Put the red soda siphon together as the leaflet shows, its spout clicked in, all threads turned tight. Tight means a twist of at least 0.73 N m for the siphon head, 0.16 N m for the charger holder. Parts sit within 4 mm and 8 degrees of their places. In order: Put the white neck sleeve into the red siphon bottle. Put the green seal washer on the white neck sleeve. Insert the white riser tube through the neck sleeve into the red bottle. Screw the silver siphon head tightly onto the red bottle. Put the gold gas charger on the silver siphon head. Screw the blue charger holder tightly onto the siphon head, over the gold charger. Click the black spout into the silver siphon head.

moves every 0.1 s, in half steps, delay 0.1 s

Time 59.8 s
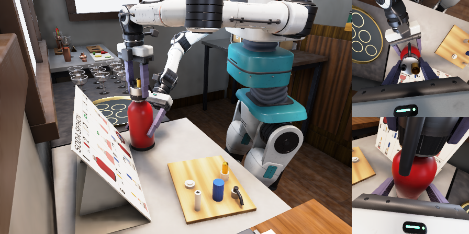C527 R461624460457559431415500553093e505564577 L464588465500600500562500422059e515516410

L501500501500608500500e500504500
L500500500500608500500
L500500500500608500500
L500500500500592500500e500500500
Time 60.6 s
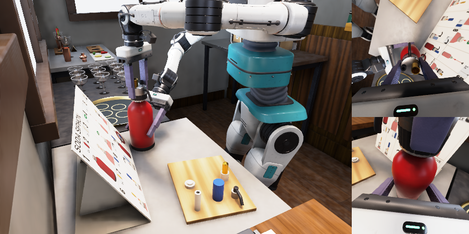C527 R461624460457559431415500553093e505564577 L464588465500600500444500417059e514517410

hold
L500498500500500500518
hold
hold
L501500499
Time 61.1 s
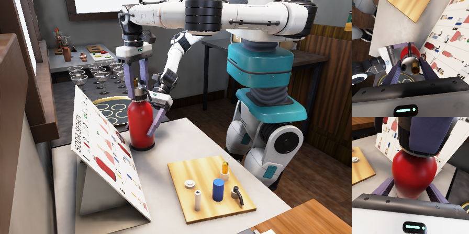C527 R461624460457559432415500553093e504564577 L464588465500600500444500417077e514517410

L501492499500490500500
L500474500500466500500
L500458500500438500500
L500454500500410500500e503470503
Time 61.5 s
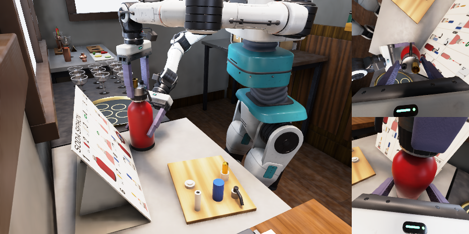C527 R461624460457559431415500553093e504564577 L464584465500600500460500408077e515515410

L500462500500394500500e503472503
L500480500500388500500e501484501
L500496500500384500500e500488503
L500500500500384500500
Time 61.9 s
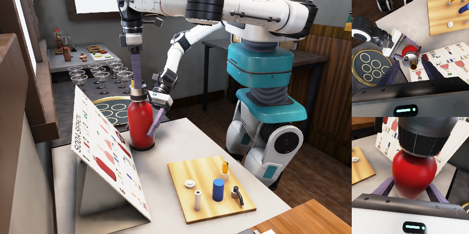C527 R461624460457559431415500553093e504564577 L464577465500600500538500408077e515510410

L500500500500386500500
L500500500500384500500e501492501
L500500500500384500500
L501500501500386500500
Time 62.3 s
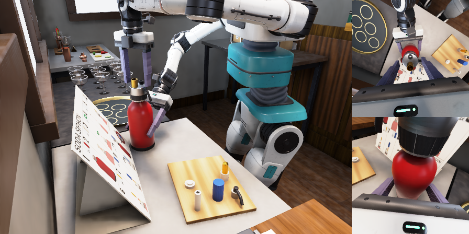C527 R461624460457559431415500553093e504564577 L464577465500600500596500472077e516509410

L501500501500386500500e500490503
L500500500500384500500
L500498500500384500500e501484504
L500500500501386499500
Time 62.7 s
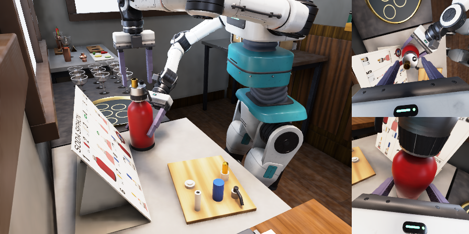C527 R461624460457559431415500553093e504564577 L464577465500600500583500556077e516506411

L500500500500386500500
L501500499500384500500e501486504
L503500500500384500500
L500500500500386500500e503484506
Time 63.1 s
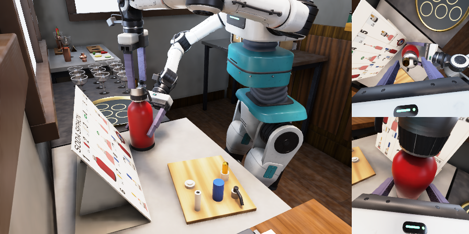C527 R461624460457559431415500553093e504564577 L464577465500600500510500600077e516504412

L500500500501386499500
L500498500501384499500
L500498500500384500500e504484504
L500500500500386500500
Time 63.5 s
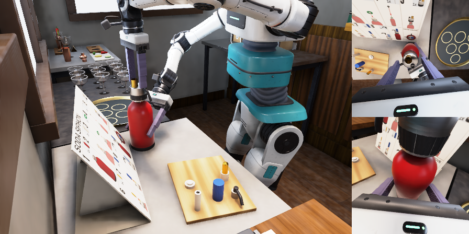C527 R461624460457559431415500553093e504564577 L464577465500600500429500571077e517500413

L501508501500386500500e503484506
L500524500500386500500e500492506
L500538500500396500500e497502506
L501546499500420500500e496508504
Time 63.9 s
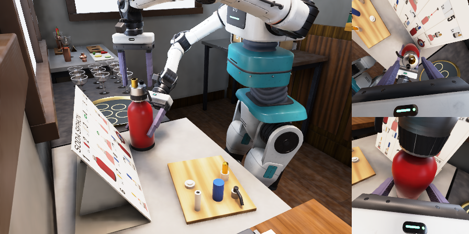C527 R461624460457559431415500553093e504564577 L464581465500600500400500492077e517499414

L500540500500448500500
L501522501500476500500
hold
hold
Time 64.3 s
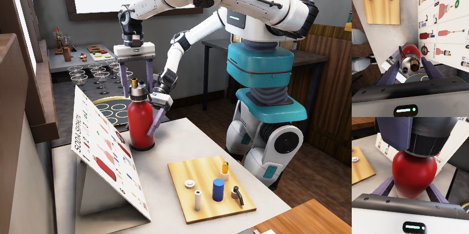C527 R461624460457559431415500553093e504564577 L464588465501600500408501460077e516501415

hold
L500498500500500500460
L500498500500500500460
L500500500500500500460
L500500500
L500500500499500501460
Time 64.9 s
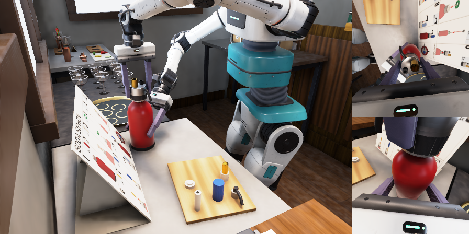C527 R461624460457559431415500553093e504564577 L464588465500600500408500460059e516500415

L501500501500500500490
L500500500500508500490
L500500500500530500490
L500500500501552501500
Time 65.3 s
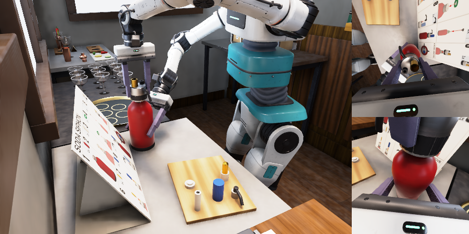C527 R461624460457559432415500553093e504564577 L464588465500600500405500470059e516501415

L500500500501572501500
L501500501500588500500e500508494
L500500500500598500500
L500500500501604501500
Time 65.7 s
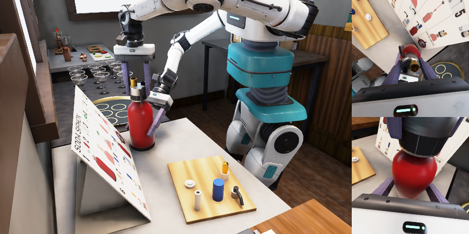C527 R461624460457559431415500553093e505564577 L464588465500600500405500533059e515504413

L500500500501606501500e502508493
L501500501500608500500
L501500501500608500500
L500500500500608500500
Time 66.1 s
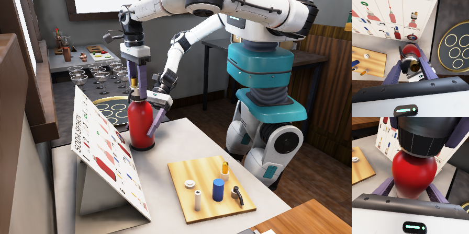C527 R461624460457559431415500553093e504564577 L464588465500600500459500591059e515507412

L500500500501608499500e500512494
L501500501501608499500
L501500501500608500500e502506496
L503500500500606500500
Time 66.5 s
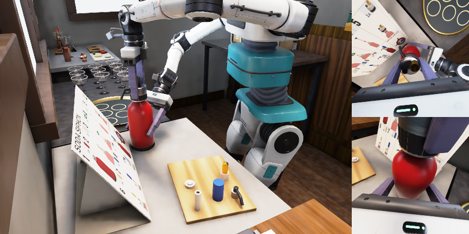C527 R461624460457559431415500553093e505564577 L464588465500600500540500592059e515509412

L500500500501606499500
L501500501501608499500e499508499
L501500501500608500500
L503500500500608500500
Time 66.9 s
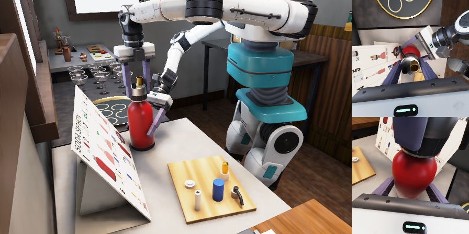C527 R461624460457559431415500553093e505564577 L464588465500600500594500534059e515511411

L501500499501608499500e499508499
L500500500499608499500
L501500501499606499500
L501500501500606500500e499504501
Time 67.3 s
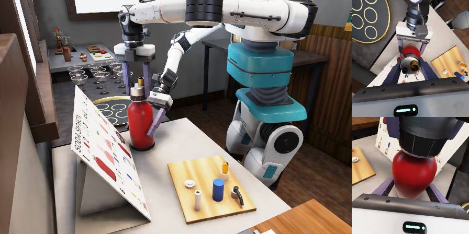C527 R461624460457559431415500553093e505564577 L464588465500600500589500455059e515513411

L501500499500608500500
L501500499500608500500
L500500500500608500500
L501500501500608500500e499502501
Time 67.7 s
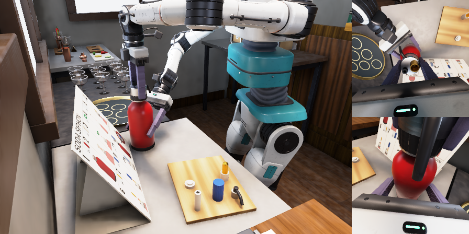C527 R461624460457559432415500553093e504564577 L464588465500600500527500404059e515515410

L501500501500608500500
L501500501499600501500
L500500500500580500500
L500500500500556500500e501498499
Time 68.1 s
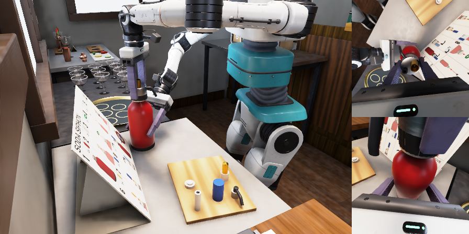C527 R461624460457558431415500553093e505564577 L464588465500600500456500410059e515516410

L500500500500526500500
hold
hold
L500500500500500500518
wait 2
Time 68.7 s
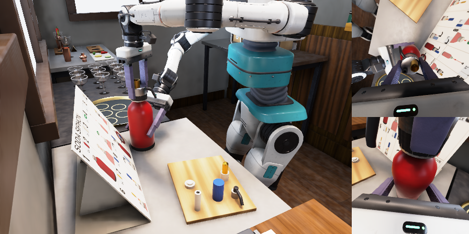C527 R461624460457559431415500553093e505564577 L464588465500600500446500416059e515515410

hold
hold
hold
L500498500
L500482500500480500500
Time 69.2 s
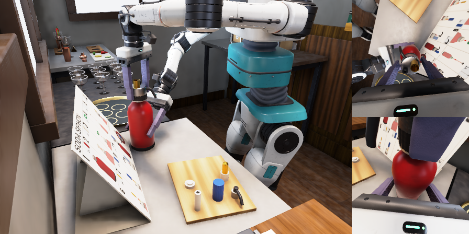C527 R461624460457559431415500553093e504564577 L464588465500600500446500416077e515515410

L500462500500454500500
L500454500499426501500
L501456499500404500500e504470502
L501470501500394500500e503476503
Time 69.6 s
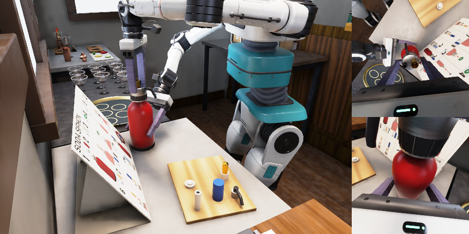C527 R461624460457559431415500553093e504564577 L464579465500600500496500400077e515510410

L500490500500392500500e500484506
L500500500500392500500
L500500500500390500500
L500500500500390500500e501490501
